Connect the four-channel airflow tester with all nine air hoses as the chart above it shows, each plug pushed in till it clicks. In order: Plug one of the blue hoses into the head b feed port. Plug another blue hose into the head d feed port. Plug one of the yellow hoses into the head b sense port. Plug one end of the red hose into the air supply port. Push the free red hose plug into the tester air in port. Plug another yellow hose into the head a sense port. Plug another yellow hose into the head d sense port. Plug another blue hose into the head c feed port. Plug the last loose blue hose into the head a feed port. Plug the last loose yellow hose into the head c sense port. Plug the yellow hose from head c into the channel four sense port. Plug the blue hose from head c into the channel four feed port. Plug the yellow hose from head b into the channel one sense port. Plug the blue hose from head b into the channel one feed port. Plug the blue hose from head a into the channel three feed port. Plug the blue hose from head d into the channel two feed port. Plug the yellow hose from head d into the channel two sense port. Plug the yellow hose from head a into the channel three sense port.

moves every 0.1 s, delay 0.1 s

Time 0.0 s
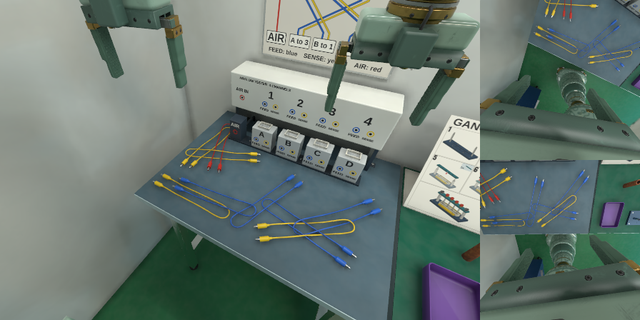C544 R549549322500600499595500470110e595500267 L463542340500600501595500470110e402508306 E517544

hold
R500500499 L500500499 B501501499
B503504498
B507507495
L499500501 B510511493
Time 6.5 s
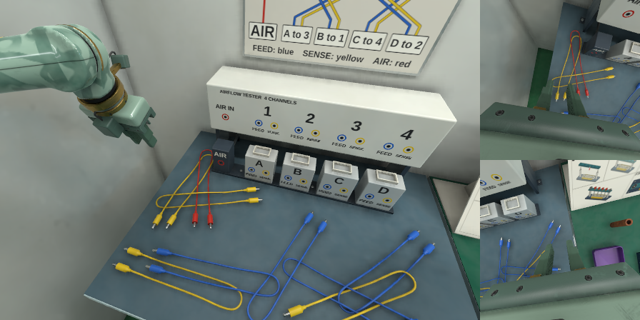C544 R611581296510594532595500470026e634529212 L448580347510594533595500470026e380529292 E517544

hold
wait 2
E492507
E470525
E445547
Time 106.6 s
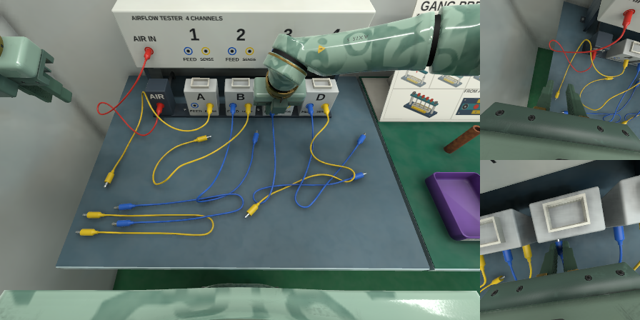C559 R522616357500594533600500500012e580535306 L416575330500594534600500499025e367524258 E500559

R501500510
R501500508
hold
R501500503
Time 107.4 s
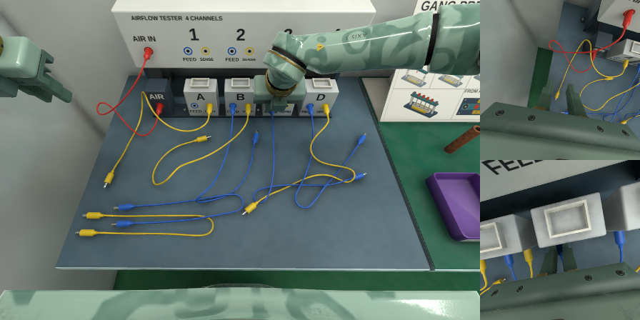C559 R522616358500594533600500500012e580535306 L416576330500594534600500499025e367524257 E500559

R501500501500500500514
hold
hold
hold
R502493497
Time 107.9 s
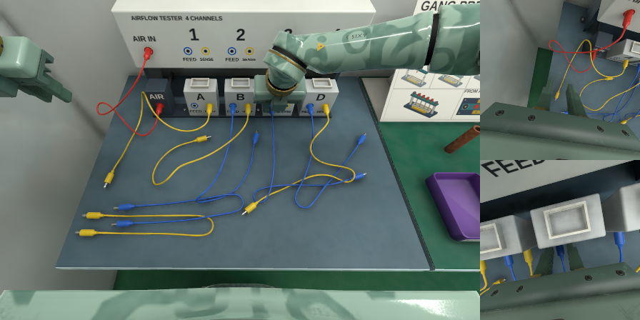C559 R522616358500594533600500500026e580535306 L416576330500594534600500499025e367524257 E500559

R504481491
R512470486
R524465483
R533465482
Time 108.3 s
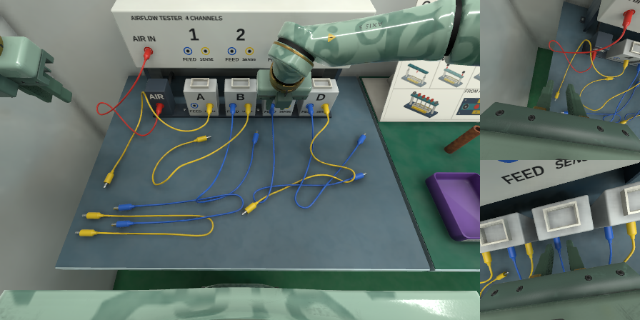C559 R526606354500594534600500500026e588527303 L416576330501594534600500499025e367524257 E500559

R538467482
R539468482
R539468482
R540468482
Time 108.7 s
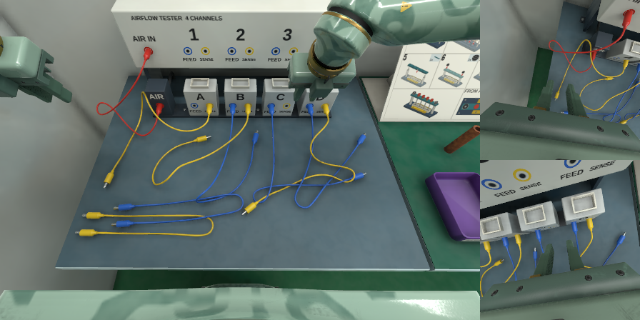C559 R540594348499594534600501500026e601520296 L416576330501594534600500499025e367524257 E500559

R540469483500501499500
R541470482
R543473481
R545480480
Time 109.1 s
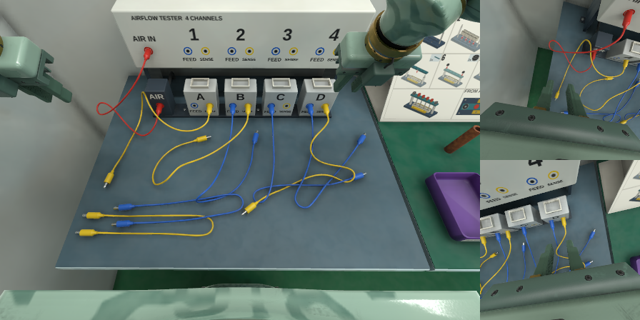C559 R557581340500594535600500499026e616514282 L416576330501594534600500499025e367524257 E500559

R547488480
R549497479
R548506479
R537508484
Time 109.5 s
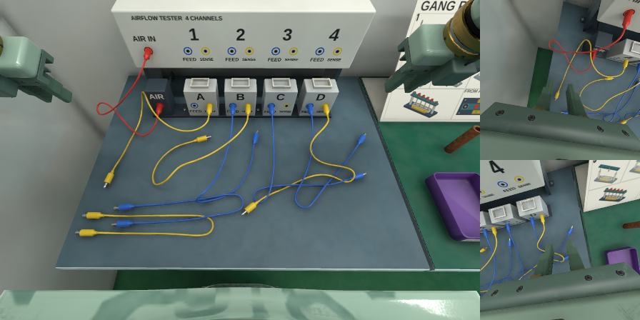C559 R577575331500594534600500500026e629518263 L416576330501594534600500499025e367524257 E500559

R519505492
R505501498
hold
hold
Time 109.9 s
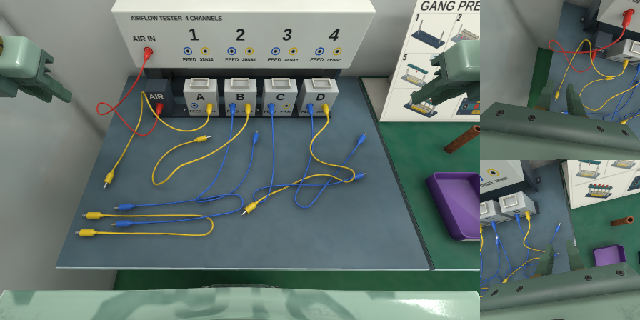C559 R586577327500594534600500499026e634523254 L416576330501594534600500499025e367524257 E500559

B499498500
B497493500
R501500499 B494487500
B490479500
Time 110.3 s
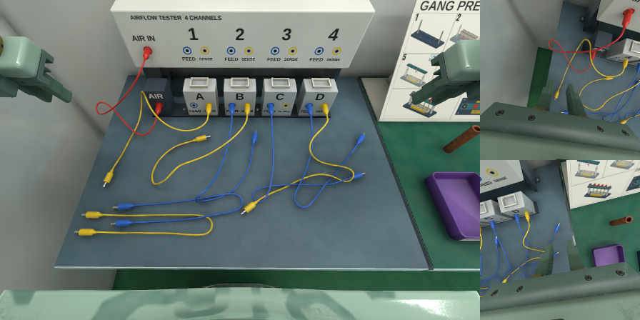C559 R586577327500594534600500499026e634523254 L416576330501594534600500499025e367524257 E500559

B487472500
B484466500
B482462500
B480459500
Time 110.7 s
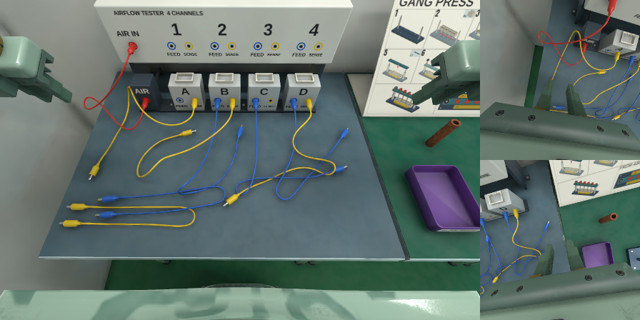C559 R586577327500594534600500499026e634523254 L416576330501594534600500499025e367524257 E500559

B479456500
B479455500
B479455500
B480456500
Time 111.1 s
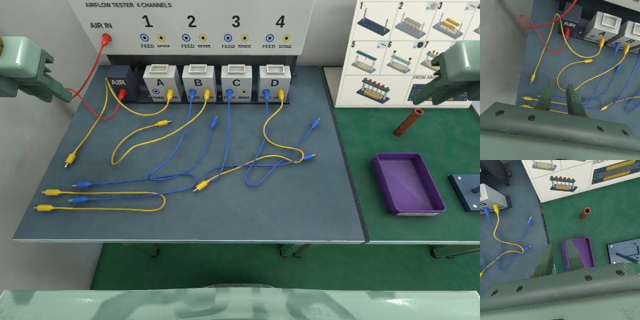C559 R586577327500594534600500499026e634523254 L416576330500594534600500499025e367524257 E500559

B481459500
B482463500
B485469500
B488474500
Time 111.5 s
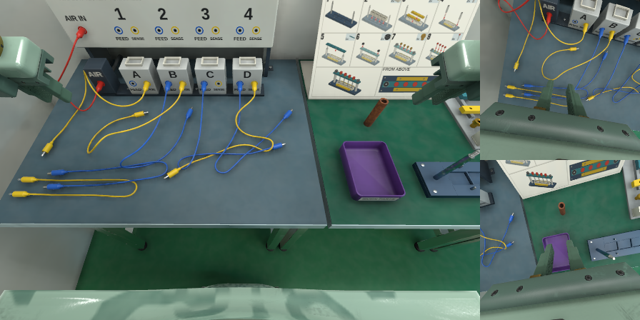C559 R586577327500594534600500499026e633523254 L416575330500594534600500499025e366524258 E500559

B491481500
B494488500
hold
hold
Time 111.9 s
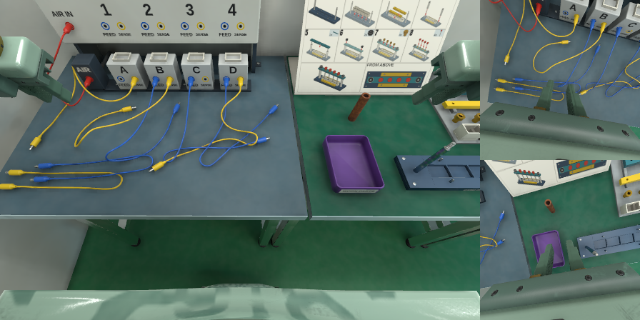C559 R586577327500594534600500499026e633523254 L416575330500594534600500499025e366524257 E500559

hold
hold
hold
hold
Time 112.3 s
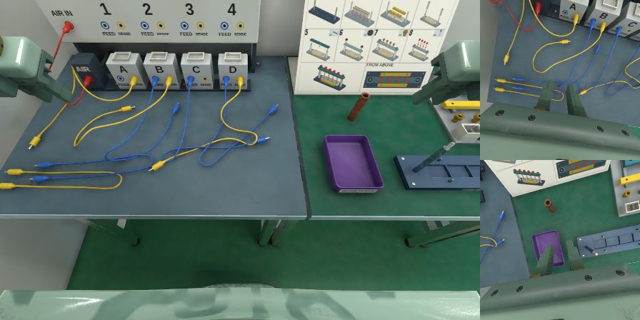C559 R586577327500594534600500499026e634523254 L416576330500594534600500499025e367524257 E500559

hold
L494506497500492500500
L488512495500485500500
L485514493500482500500
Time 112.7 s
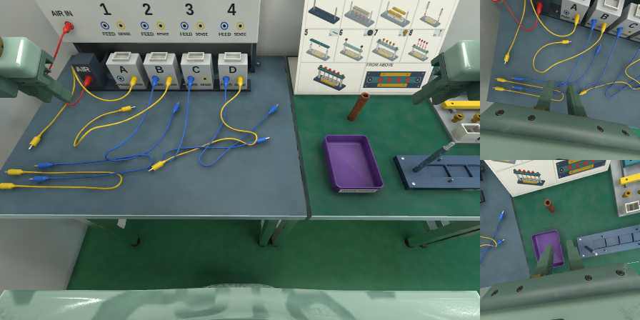C559 R586577327500594534600500499026e634523254 L415577329499594534600500503025e366524257 E500559

L484514493500482500500
L484514493500482500500
L485514494500482500500
L486514493500482501500
